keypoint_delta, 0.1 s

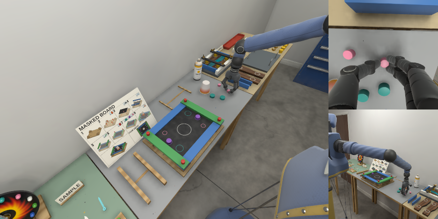R 469 867 970, 0 100 -1, 71 -1 -71, 13, tips 0 -18 176, 15 17 177, -15 18 177. Base. Camera 1773, -5 74 67, 100 7 0

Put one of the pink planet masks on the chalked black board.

R499490499510500491491500509t500509497i500493498m500492498 B500500500
